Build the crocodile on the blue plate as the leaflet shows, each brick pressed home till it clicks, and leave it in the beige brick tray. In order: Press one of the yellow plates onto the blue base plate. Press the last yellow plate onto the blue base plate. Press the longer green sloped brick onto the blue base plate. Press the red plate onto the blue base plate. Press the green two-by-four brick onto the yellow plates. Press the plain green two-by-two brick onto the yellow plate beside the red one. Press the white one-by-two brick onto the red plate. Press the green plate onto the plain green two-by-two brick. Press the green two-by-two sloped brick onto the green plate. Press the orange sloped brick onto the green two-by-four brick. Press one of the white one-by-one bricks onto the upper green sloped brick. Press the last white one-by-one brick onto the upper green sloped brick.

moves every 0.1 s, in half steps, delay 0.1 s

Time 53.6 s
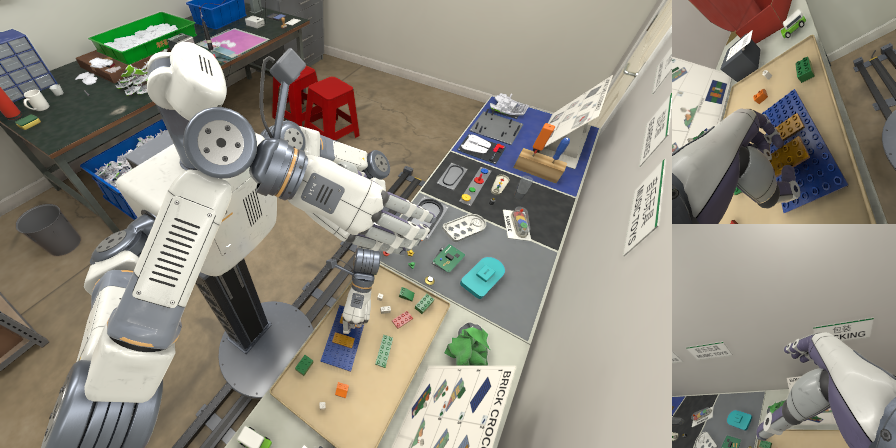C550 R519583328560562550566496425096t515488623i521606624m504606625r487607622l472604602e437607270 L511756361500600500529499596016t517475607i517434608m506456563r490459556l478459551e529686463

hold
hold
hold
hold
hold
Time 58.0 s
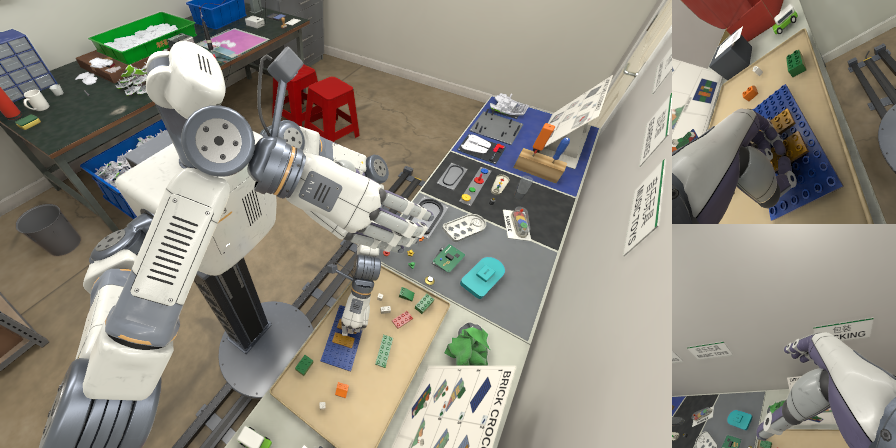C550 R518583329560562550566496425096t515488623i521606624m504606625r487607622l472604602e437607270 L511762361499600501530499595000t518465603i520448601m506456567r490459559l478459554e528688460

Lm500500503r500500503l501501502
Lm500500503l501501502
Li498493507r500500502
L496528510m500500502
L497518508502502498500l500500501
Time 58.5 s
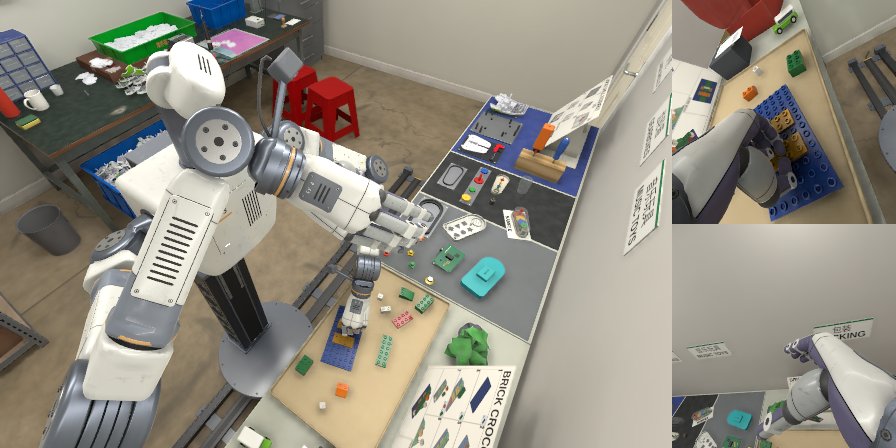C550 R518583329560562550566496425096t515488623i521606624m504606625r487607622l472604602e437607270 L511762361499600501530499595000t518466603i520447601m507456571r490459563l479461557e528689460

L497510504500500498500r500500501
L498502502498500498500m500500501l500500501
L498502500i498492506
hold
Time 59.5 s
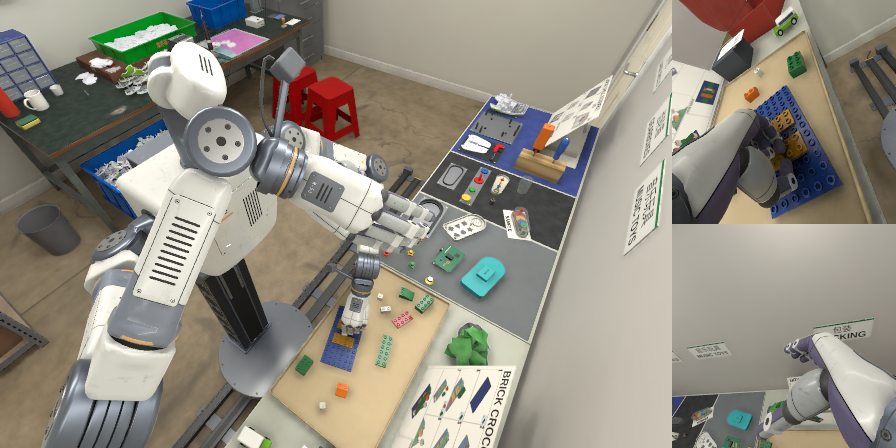C550 R519583329560562550566496425096t515488623i521606624m504606625r487607622l472604602e437607270 L511761361500600499530501595003t518467606i519443605m507456574r490460566l478461559e528688461

L500500498500500500500i498490506
Li498489506
hold
hold
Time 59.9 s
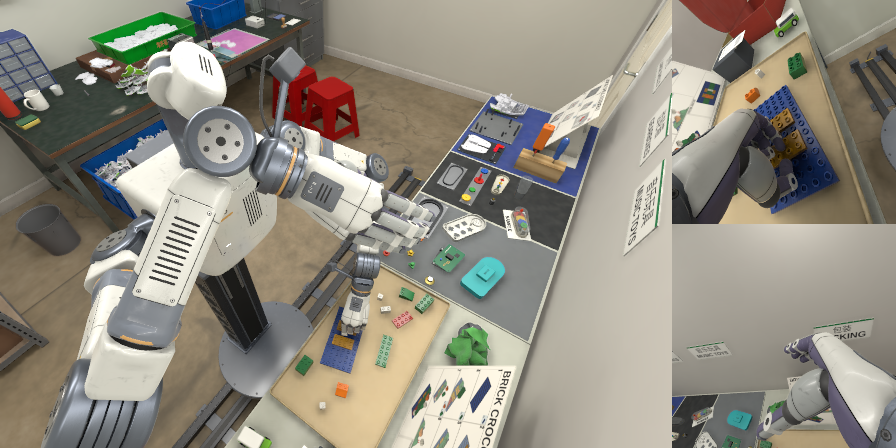C550 R519583329560562550566496425096t515488623i521606624m504606625r487607622l472604602e437607270 L511760361500600499530501595005t518468606i518439608m507456574r490459566l478461559e528688462

Li498492503
hold
L500496498
L500484498i499494503
L500484498i499496502
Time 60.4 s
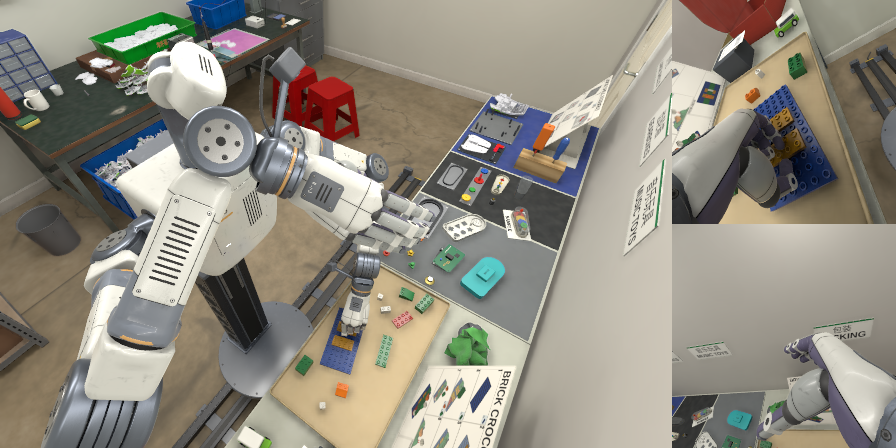C550 R519583329560562550566496425096t515488623i521606624m504606625r487607622l472604602e437607270 L511760361500600499530501595007t518468606i517435609m507456574r490459566l478461559e528688462

Li500503499
Li501506497
Li501507497
Lt500502503i500501502
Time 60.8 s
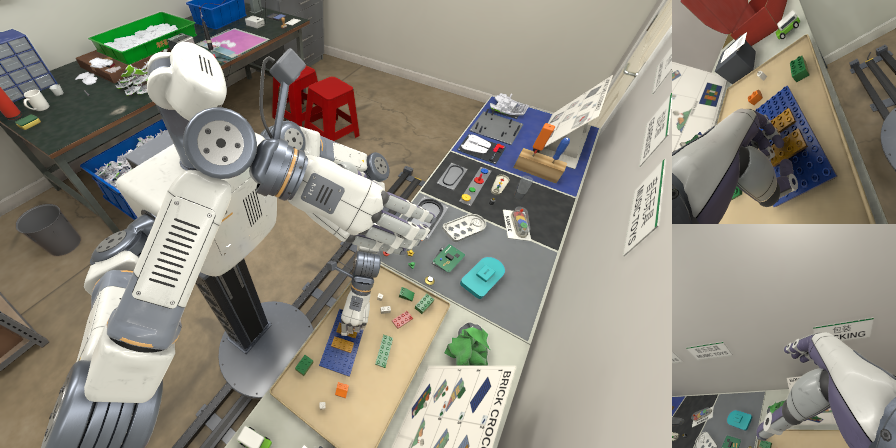C550 R519583329560562550566496425096t515488623i521606624m504606625r487607622l472604602e437607270 L511758361500600499530501595008t518468606i517434610m507456574r490459566l478461559e528687462

Lt500512513i498488513
Lt501527518i497470517
Lt500537514i498464511
Lt500532505i499462504
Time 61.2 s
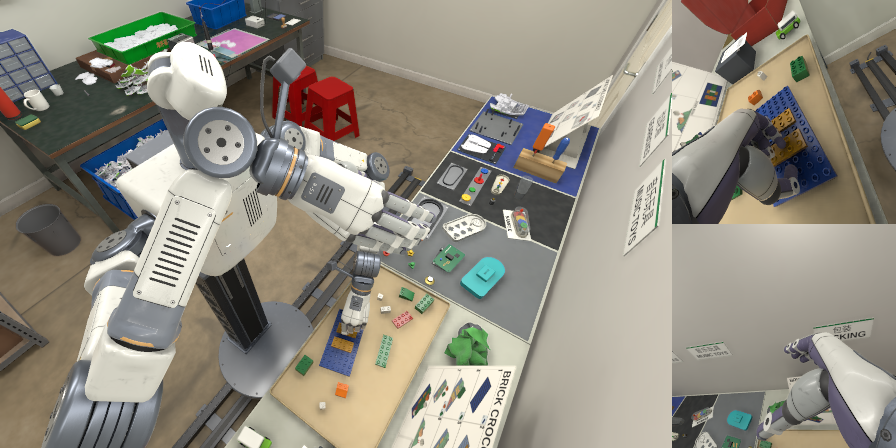C550 R519583329560562550566496425096t515488623i521606624m504606625r487607622l472604602e437607270 L511757361500600499530501595020t518479618i516432620m507456574r490459566l478461559e528687462

Lt497519499
Lt497508498i500460493
Li501479492
Li501483493
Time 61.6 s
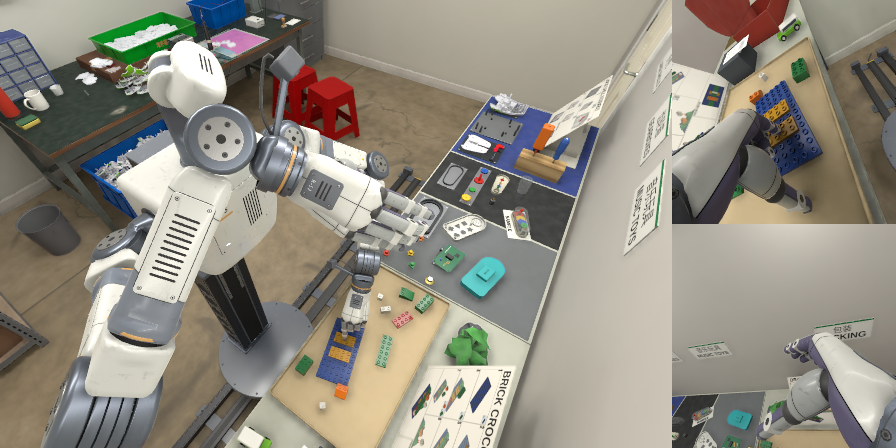C550 R519583329560562550566496425096t515488623i521606624m504606625r487607622l472604602e437607270 L511757361499600498530502595068t516511623i515400626m507456574r490459566l478461559e528687462

L498498502t499485502i500496499
L502476502t500482502i500501501
L513454506t500484501i500504502
L533434518t500489500
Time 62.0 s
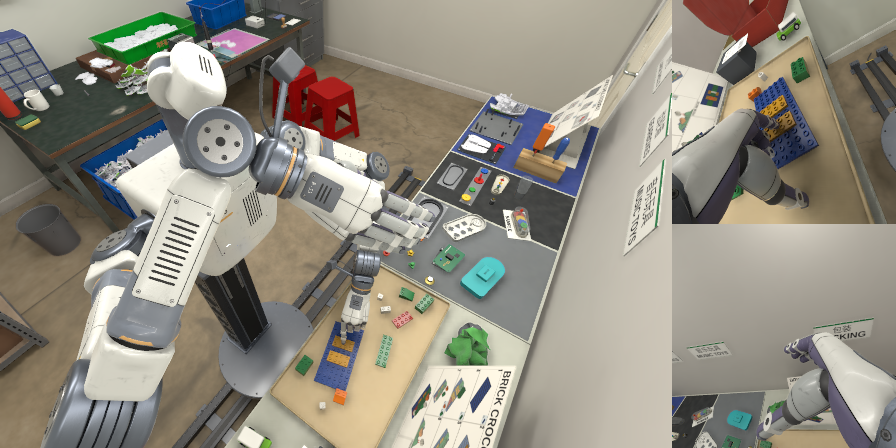C550 R519583329560562550566496425096t515488623i521606624m504606625r487607622l472604602e437607270 L511756361500600499530501595062t515501625i515391622m507456574r490459566l478461559e529687462

L557434534500502500500t500488500
L581448550500504500500t500495500i500506502
L599468562t501480497i500523504m500500498r500500498l501500499
L607486565502504500500t500495500i500513502m499500500r500501500l501500500
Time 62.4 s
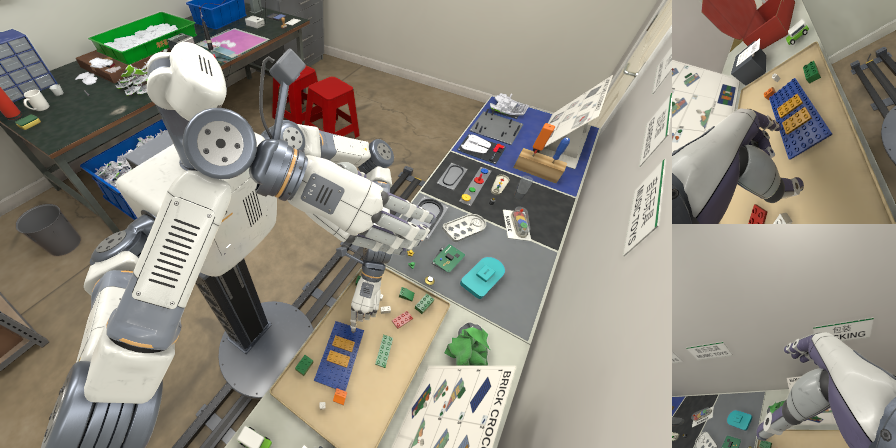C550 R519583328560562550566496425096t515488623i521606624m504606625r487607622l472604602e437607270 L520745366500600499531501595046t515487625i515395624m507456574r490459566l478461559e532677468

L609496565502504500500i500510499
L609500563502504500500i500503498m500500501r500500501
L607502563500504500500i500508499
L599506560500504500500i500512500
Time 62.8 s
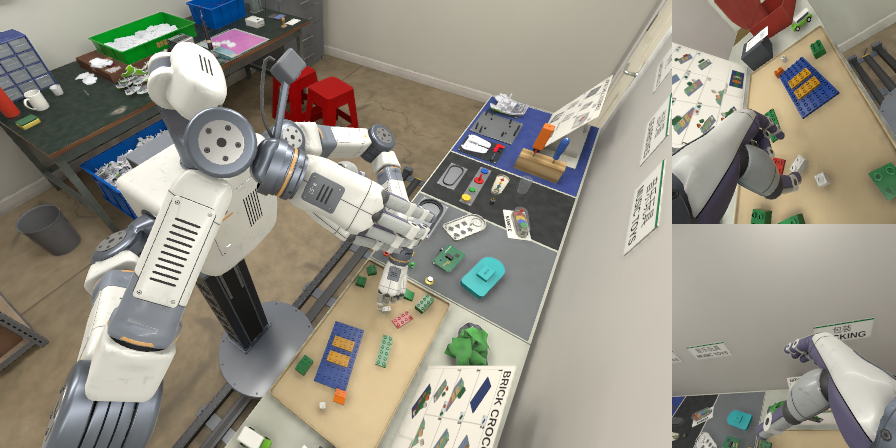C550 R519583329560562550566496425096t515488623i521606624m504606625r487607622l472604602e437607270 L541743378500600500534500594032t515481625i515412625m506456574r490460566l479461559e532670475

L586512553500504500500t501486497i501514499m500500499r500500499l500500499
L561522537t500501500i500502500m499500500r499500500l500500501
L535526522t500495499i500507499m500500499l500501500
L517518509t499508501i499499501m500500501l500500501
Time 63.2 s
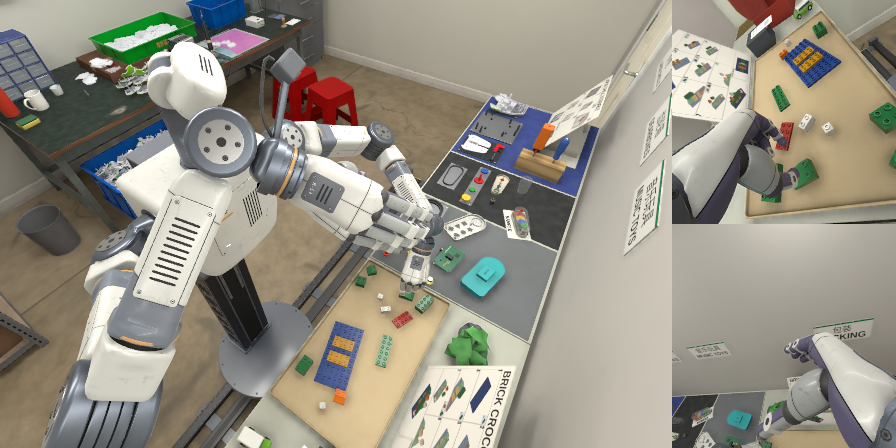C550 R519583329560562550566496425096t515488623i521606624m504606625r487607622l472604602e437607270 L557745388499600500536501593019t516474623i516425625m506456574r490460566l479461559e532669476

hold
L500500500r501500500
Lt500502500
hold
